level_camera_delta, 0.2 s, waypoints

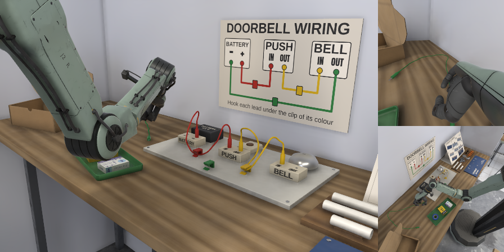R -182 335 1136, -42 91 5, 12 0 99, 13, tips 22 33 129, 23 78 131, 8 52 90, -14 48 79. Camera 377, 0 29 96, 100 0 0

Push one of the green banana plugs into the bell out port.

R506498494508481489496t500504498i500496498m500500497r500499499
